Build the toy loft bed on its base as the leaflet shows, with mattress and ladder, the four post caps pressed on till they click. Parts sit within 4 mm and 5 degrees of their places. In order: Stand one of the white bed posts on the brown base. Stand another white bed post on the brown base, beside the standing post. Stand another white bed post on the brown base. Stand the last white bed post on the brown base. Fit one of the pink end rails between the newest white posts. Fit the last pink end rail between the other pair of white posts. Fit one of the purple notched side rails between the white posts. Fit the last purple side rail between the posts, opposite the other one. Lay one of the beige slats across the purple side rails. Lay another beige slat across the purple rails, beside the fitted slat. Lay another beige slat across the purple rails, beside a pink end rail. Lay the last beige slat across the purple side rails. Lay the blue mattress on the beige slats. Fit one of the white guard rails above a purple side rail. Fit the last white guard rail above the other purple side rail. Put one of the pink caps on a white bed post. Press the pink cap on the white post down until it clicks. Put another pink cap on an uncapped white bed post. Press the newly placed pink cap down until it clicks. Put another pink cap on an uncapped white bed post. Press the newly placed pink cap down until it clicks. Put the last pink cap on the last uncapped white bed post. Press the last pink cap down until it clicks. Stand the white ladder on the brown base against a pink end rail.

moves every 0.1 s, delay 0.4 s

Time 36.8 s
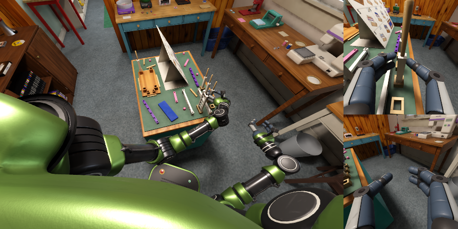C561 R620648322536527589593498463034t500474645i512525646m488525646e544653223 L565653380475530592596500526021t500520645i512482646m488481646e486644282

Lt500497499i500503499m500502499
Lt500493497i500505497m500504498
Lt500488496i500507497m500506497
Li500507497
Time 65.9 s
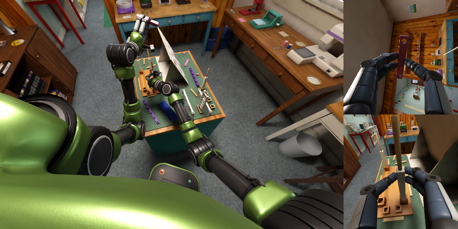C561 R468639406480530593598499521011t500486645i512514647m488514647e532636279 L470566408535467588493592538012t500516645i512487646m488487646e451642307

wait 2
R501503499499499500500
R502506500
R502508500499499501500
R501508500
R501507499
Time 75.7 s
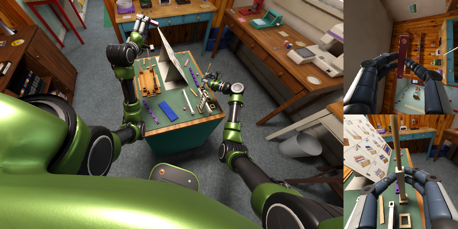C561 R558643408476529592597500526011t500485645i512514646m488514647e567639278 L470565407535467588493592538012t500516645i512487646m488487646e450642307

hold
hold
hold
R492491496
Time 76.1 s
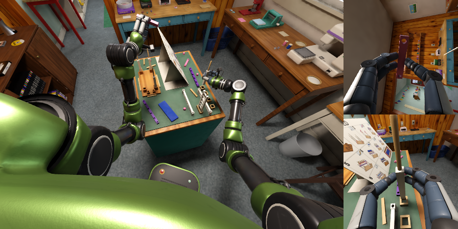C561 R558639408475530592597500526011t500485645i512514646m488514647e567638278 L470566407535467588493592538012t500516645i512487646m488487646e450642307

R481483494
R463477490
R448477487
R438480484500500501500
R433482483
R432485483
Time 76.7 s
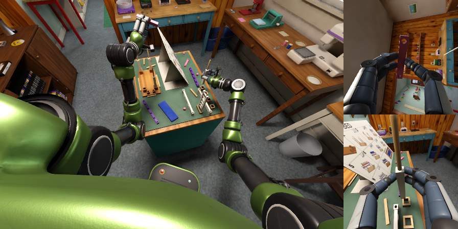C561 R554636407475529592597500526011t500485645i512514646m488514647e566639278 L470565407535467588493592538012t500516645i512487646m488487646e450642307

R431487483
R431489483 Li500506497
R431489483
R431491483
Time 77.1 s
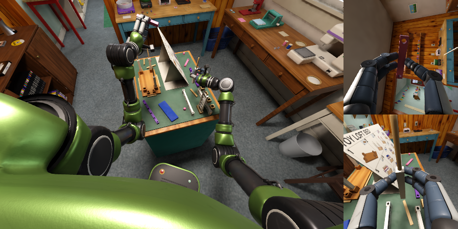C561 R534630402476530592597500525011t500485645i512514646m488514647e559642274 L470565407535467588493592538012t500516645i512487646m488487646e450642307

R430492484
R430496485500500501500
R430498487
R430505490
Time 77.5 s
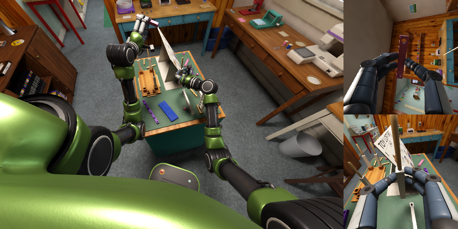C561 R510626397476530592597500525011t500485645i512514646m488514647e551643271 L470566408535467588493592538012t500516645i512487646m488487646e451642308

R431512495500501501500
R432516503500501500500
R433517510500501499500
R436517516500500498500
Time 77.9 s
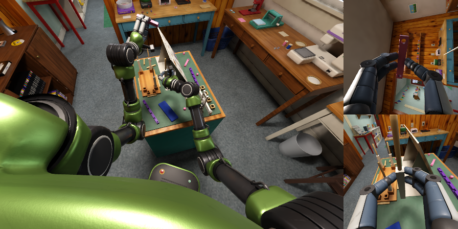C561 R487625393476530592597501525011t500485645i512514646m488514647e542643270 L470566408535467588493592538012t500516645i512487646m488487646e451642308

R442518519500500498500
R456520516500500498500
R472521510
R487516505
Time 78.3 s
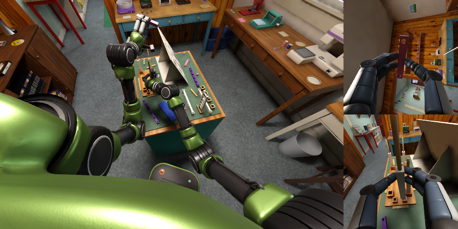C561 R463631395477530593597501524011t500485645i512514646m488514647e533640273 L470566408535467588493592538012t500516645i512487646m488487646e451642308

R496508501
hold
hold
hold
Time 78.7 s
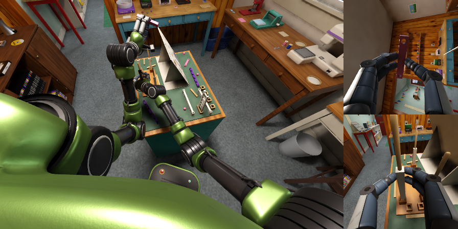C561 R449638400478531593597499524011t500485645i512514646m488514647e524633279 L470566408535467588493592538012t500516645i512487646m488487646e451642307

hold
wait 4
R501503499
R502508499499501500500
R502511499
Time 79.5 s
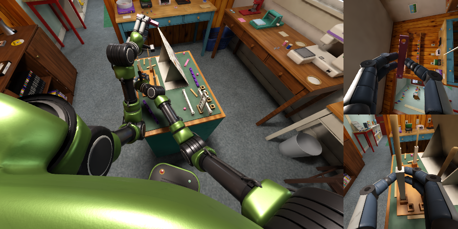C561 R448639400478531593597499524011t500485645i512514646m488514647e523632280 L470566408535467588493592538012t500516645i512487646m488487646e451642308

R501510499
R501506499
hold
hold
Lt500492497i500505498
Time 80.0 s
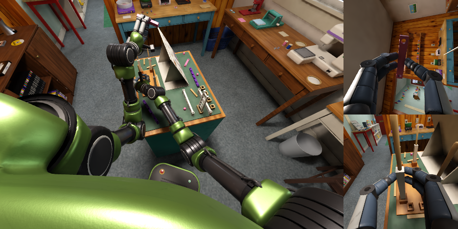C561 R449642401478531592597499523011t500485645i512514646m488514647e523632280 L470566408535467588493592538012t500516645i512487646m488487646e451642308

hold
hold
hold
hold
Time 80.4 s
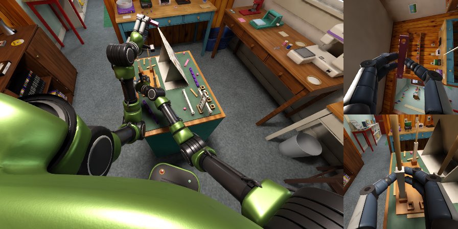C561 R449643401479531592597499523011t500485645i512514646m488514647e523632279 L470566408535467588493592538012t500516645i512487646m488487646e451642308

hold
hold
R501498498
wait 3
R501504499
R501510499
R501514499
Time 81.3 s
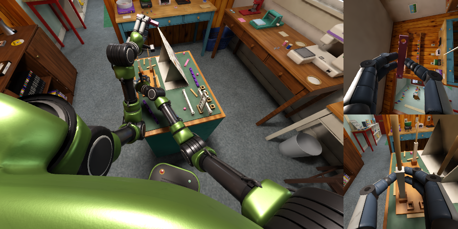C561 R449643401479531592597499523011t500485645i512514646m488514647e523632279 L470566408535467588493592538012t500515645i512487646m488487646e451642308

R501514498
R501512498
R500509498
R500505499
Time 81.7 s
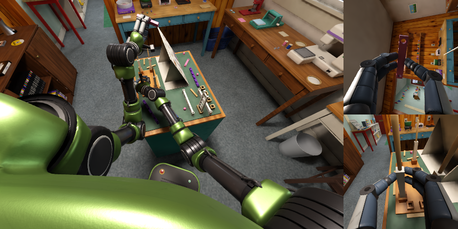C561 R449645401479531592597499523011t500485645i512514646m488513647e523632279 L470566408535467588493592538012t500515645i512487646m488487646e451642308

hold
hold
hold
Rt500504499i500496499m500495499
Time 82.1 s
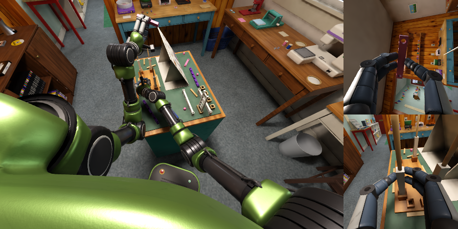C561 R449650400479531592597499523011t500485645i512514646m488513647e523633279 L470566408535467588493592538012t500515645i512487646m488487646e451642308

Rt500500501i500499500m500499500
Rt500499500i500502500m500502500
Rt500498500i500503500m500503500
Rt500497499i500504500m500504500
Rt500495500i500504500m500505500
Rt500496500
